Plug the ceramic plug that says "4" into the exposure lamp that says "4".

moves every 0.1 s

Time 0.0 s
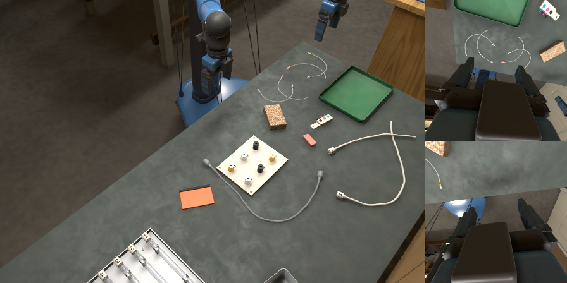C551 R504705475500600500435500424094e495669552 L600686521500600500435500424094e580651595

hold
B500499501
B500495502
B500491504
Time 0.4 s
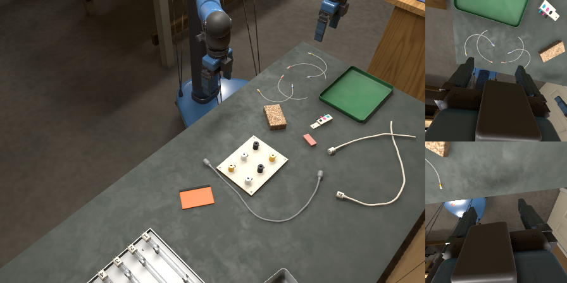C551 R504705475500600500435500424094e495669551 L600686521500600500435500424094e579651595

L499500499 B500486507
B499481510
B499477512
B500473513
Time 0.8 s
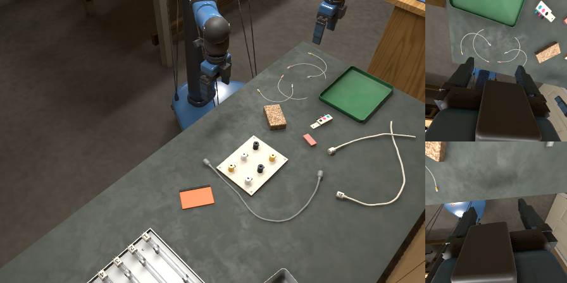C551 R503705469500600500437500422094e492669545 L598686518500600500437500422094e575651591

B500469515
B500465518
B500462520
B500458521
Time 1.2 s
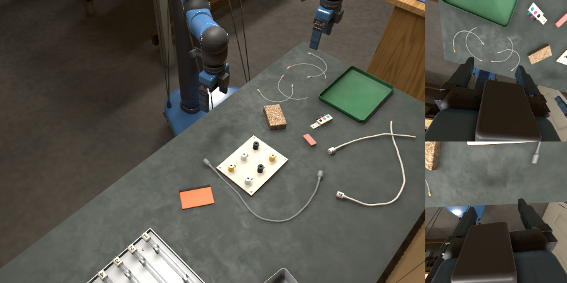C551 R501705455500600500442500419094e486669532 L593686510500600500442500419094e566651582

B499455522
B499452524
B500450525
B500448526
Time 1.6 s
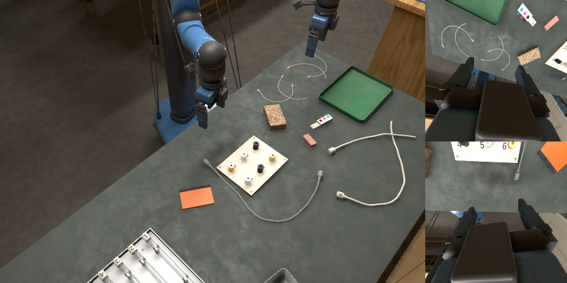C551 R499705440500600500447500415094e479669514 L587686501500600500447500415094e555651570

B500447527
B500445528
B500445528
B500444528
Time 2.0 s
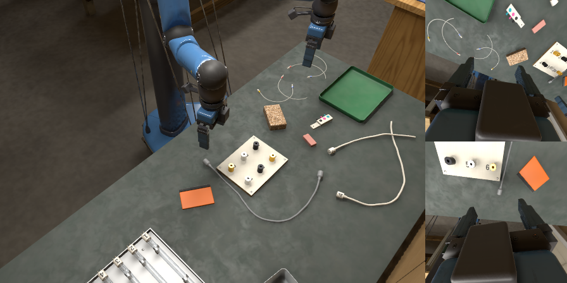C551 R500705419500600500456500410094e473669493 L581686487500600500456500410094e544651556

B500444528
B500444529
B500445528
B500445527
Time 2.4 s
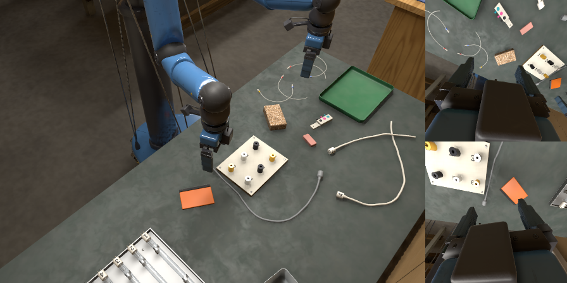C551 R501705399500600500464500407094e468669471 L577686475500600500464500407094e534651539

B500447527
B500449526
B500451525
R500499501 B500453523
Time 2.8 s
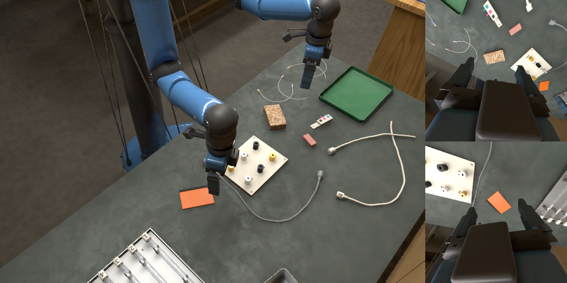C551 R504706383500600500470500404094e466669450 L574686464500600500470500405094e526651524

B499455522
B499459521
B500463519
B500466517
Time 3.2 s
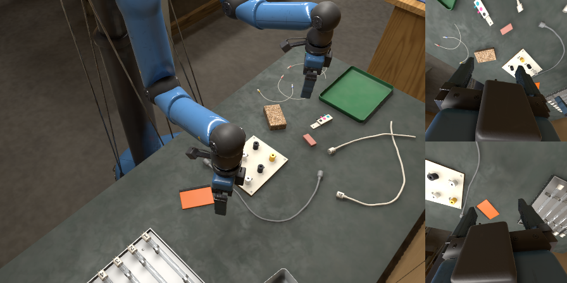C551 R508705368500600500477500403094e465669433 L572686453500600500477500403094e520651511

B500470515
B500474513
B499478511
B499482509
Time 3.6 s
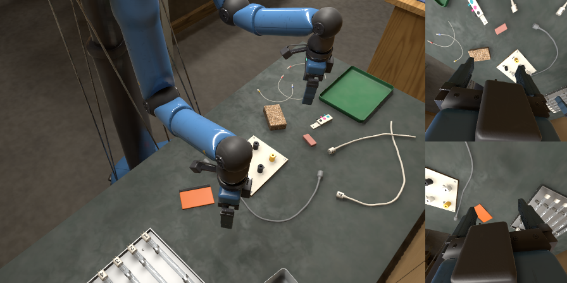C551 R511706359500600500481500402094e465669422 L571686447500600500481500402094e517651502

B500487507
B500492504
hold
hold
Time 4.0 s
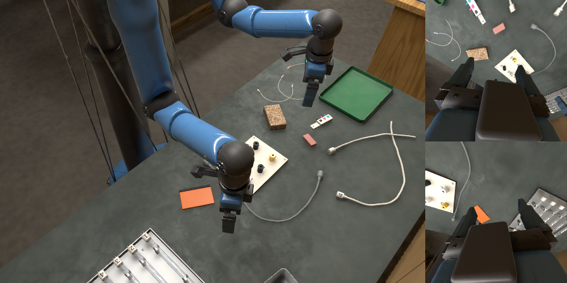C551 R511706357500600500482500402094e465669419 L571686446500600500482500402094e516651499

hold
hold
hold
hold
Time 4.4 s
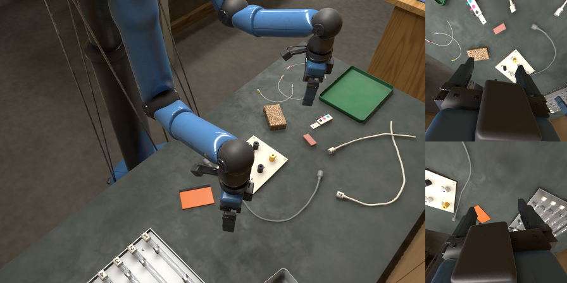C551 R511705358500600500482500402094e465669419 L571686446500600500482500402094e516651499

R500502499 L500501499
R500507500e500507500 L500507500e500507500
R500514501e500515500 L500514501e500515500
R500517501e500519500 L500518501e500519500
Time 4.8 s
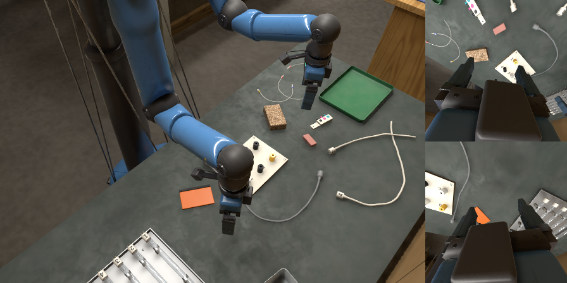C551 R511710358500600500482500402094e465672419 L571691446500600500482500402094e516654499

R500514500e500516500 L500514500e500516500
R500507500e500509500 L500507500e500509500
hold
hold
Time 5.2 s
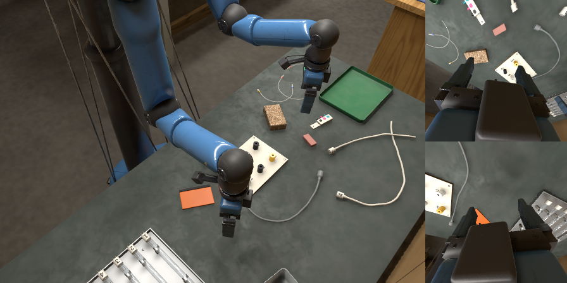C551 R511713357500600500482500402094e465677419 L571694446500600500482500402094e516658499

hold
hold
R506501502500501500460
R514501504500501499460
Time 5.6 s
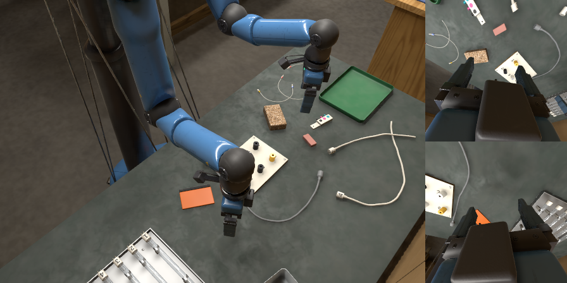C551 R513713358500600500481500402094e466676419 L571694446500600500482500402094e516658499

R527501509499502498460
R538501513498504497460
R545501515498504496472
R549501516499504495500
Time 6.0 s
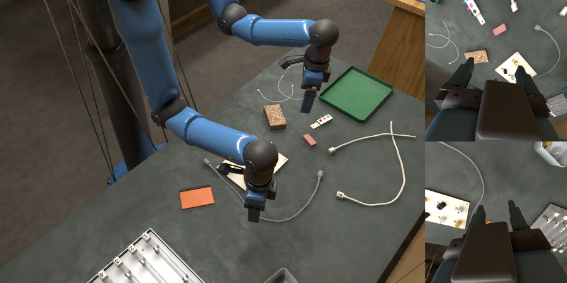C551 R531714364505600497476498403046e470676418 L571694446500600500482500402094e516658499

R550502517499505495500 L500500500
R550503517498505495500
R551504517498505495500
R551504517499505495500
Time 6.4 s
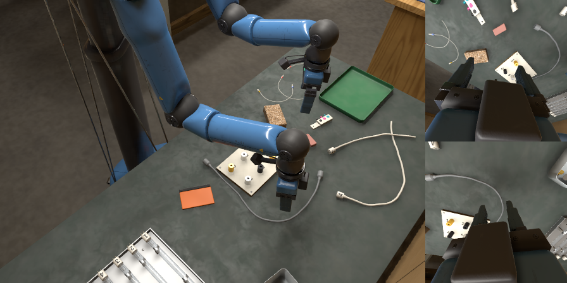C551 R553715371511599494469498405045e479673417 L571694446500600500482500402094e516658499

R550504517499504495500
R550505517499504494500
R550506516499505494500
R550507516499505495500
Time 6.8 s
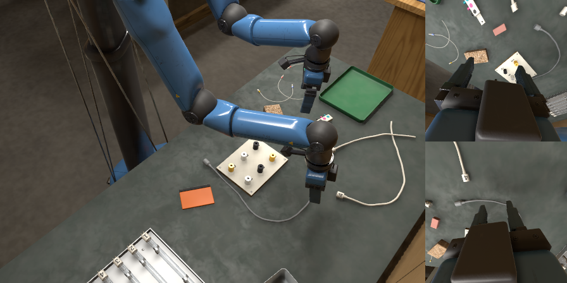C551 R573718377517598492463499407045e491669416 L571694446500600500482500402094e516658499

R550509517499504495500
R548512516499504495500
R543516514499503496500
R536518512499502497500
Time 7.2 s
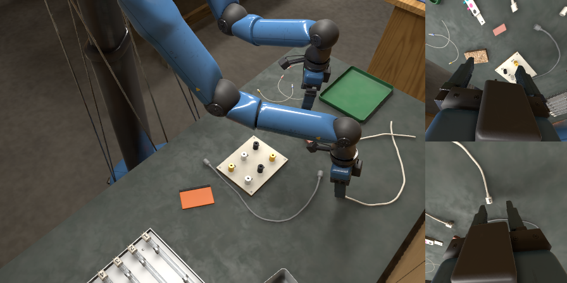C551 R596725385522597489457500410045e505661416 L571694446500600500482500402094e516658499

R524516509
R514511505
R505505501
hold
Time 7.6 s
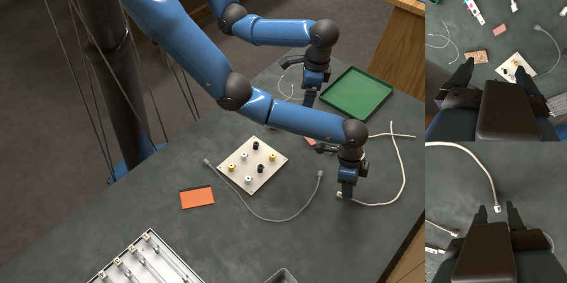C551 R601729387523597489457500410045e512656416 L571694446500600500482500402094e516658499

hold
hold
R500500500
hold
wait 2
